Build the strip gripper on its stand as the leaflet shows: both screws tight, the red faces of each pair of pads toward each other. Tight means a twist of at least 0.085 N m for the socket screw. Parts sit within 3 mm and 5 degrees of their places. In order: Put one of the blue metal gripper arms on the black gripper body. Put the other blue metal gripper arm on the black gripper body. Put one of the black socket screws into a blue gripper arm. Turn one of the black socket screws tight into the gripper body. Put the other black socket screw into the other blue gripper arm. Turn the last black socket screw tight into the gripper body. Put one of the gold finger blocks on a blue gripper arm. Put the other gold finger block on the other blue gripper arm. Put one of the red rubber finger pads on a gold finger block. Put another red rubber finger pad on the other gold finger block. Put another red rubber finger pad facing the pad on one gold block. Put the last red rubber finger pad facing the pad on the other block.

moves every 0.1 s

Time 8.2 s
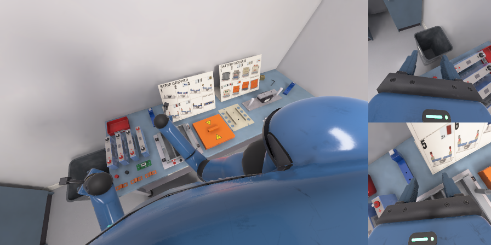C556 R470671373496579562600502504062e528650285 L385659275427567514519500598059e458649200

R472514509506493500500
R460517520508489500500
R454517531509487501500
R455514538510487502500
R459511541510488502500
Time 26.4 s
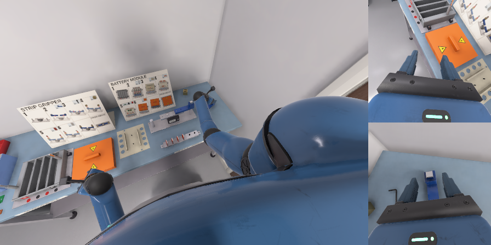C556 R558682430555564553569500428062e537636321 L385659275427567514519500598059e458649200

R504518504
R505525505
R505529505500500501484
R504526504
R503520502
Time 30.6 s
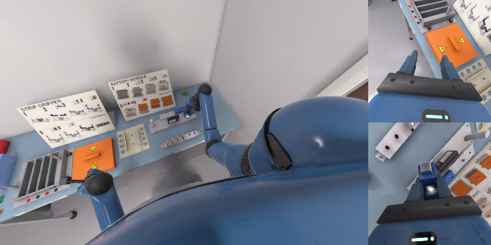C556 R504670384458591502411459519036e539644308 L385659275427567514519500598059e458649199

R468498489480526509500
R468498490478525509500
R468498490477524508500
R468498491477522507500
R467498491476520507500
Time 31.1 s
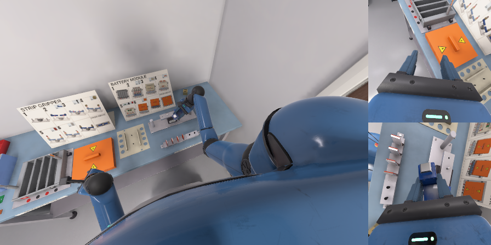C556 R486670378443581488439467572036e536643309 L385659275427567514519500598059e458649199

R467498492476517507500
R469497492478513506500
R473497493480510505500
R478498494484507504500
R484498496489504503500
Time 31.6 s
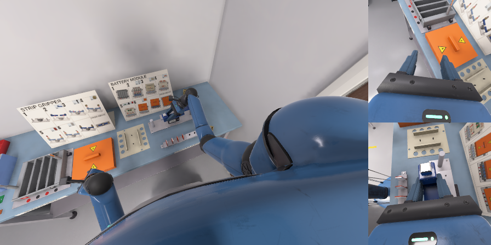C556 R471669374431568474459493591036e533640313 L385659275427567514519500598059e458649199

R491498497494502501500
R496498499
R500499499500500500500
hold
hold
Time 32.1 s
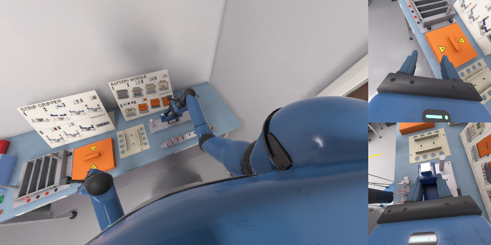C556 R468669373430565471462500592036e532639314 L385659275427567514519500598059e458649199

hold
R500499500
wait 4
R485499502
R470500505
R464501506
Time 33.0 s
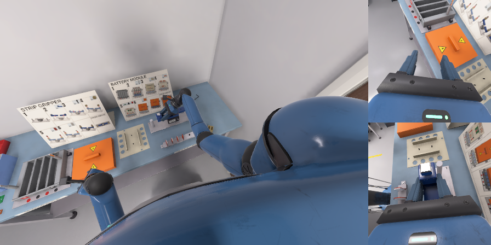C556 R459670375430565470461500592036e528637316 L384659275427567514519500598059e458649199

R465502506500500500500
R465502505
R468502505
R481501503
hold
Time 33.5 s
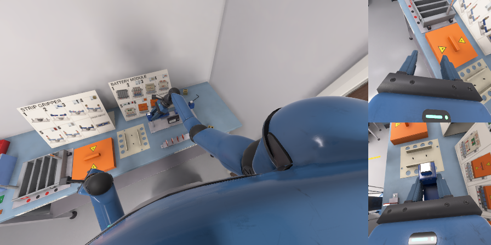C556 R444671377430565470461500592036e520631322 L385659275427567514519500598059e458649199

hold
hold
hold
hold
R499500500
R500502500
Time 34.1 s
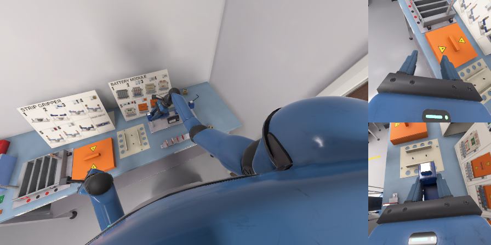C556 R444671377430564470461500592036e520631322 L385659275427567514519500598059e458649199

R500503500
R501503499
R501503499
R500504500
R500503500
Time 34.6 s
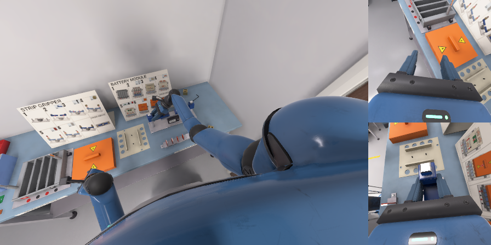C556 R444674377430564470461500592036e520630322 L385659275427567514519500598059e458649199

R500503500
hold
R501500500
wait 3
R500500499500500500514
hold
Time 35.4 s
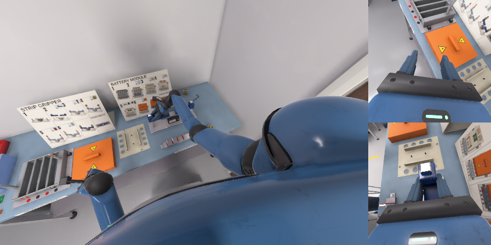C556 R444675377429564470461500592036e520630322 L385659275427567514519500598059e458649199

hold
hold
hold
hold
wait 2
R512489505
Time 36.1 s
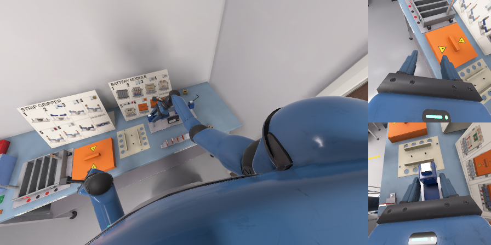C556 R445675377430564470461500592050e520631322 L385659275427567514519500598059e458649199

R524479507501499499495
R529483493505497495500
R528492475510495491490
R533502468514492487500
R540510469516489485497
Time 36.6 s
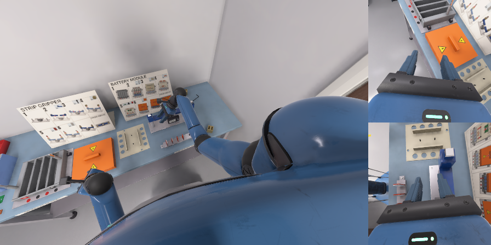C556 R462670369443579477452491587037e526639313 L385659275427567514519500598059e458649200

R546516475516486484500
R549520481515485484497
R551523486514484484500
R552524488513483483497
R551522489512483483500
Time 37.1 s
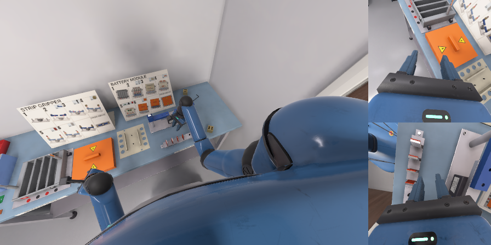C556 R489681360474596490427487567031e533648297 L385659275427567514519500598059e458649199

R548520490510484484500
R542518492508486486500
R535515493506488488497
R528512495505491490500
R520509497503493492500
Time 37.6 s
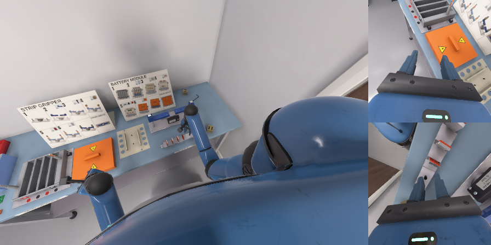C556 R509689356497600499412498548028e538651286 L385659275427567514519500598059e458649200

R512505498502496495500
hold
R501500499
hold
hold
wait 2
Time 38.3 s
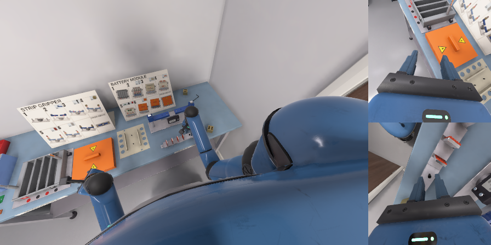C556 R511690356500600500411500546028e539652284 L385659275427567514519500598059e458649199

R500506500
R500512500500500500491
R500514500
R500512500
R500508500
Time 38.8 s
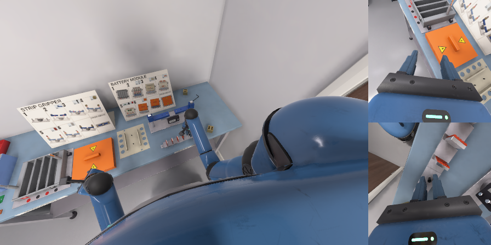C556 R511696356500600500411500546019e539652283 L385659275427567514519500598059e458649199

hold
hold
R500499499500500500481
hold
hold
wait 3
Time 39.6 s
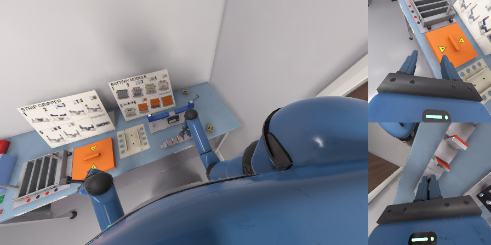C556 R511696356500600500411500546009e539652283 L385659275427567514519500598059e458649200

R500490501
R499479502500498500500
R496472512503487498500
R493468523507475497500
R489465531510466498500
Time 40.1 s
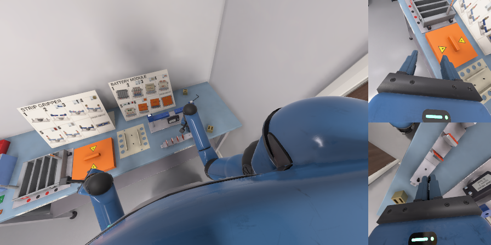C556 R509685361502600505404500528009e537651288 L385659275427567514519500598059e458649200

R486464537510460499500
R484468541507457499500
R483473542504456500500
R483481542499457499500
R484488541495460497500
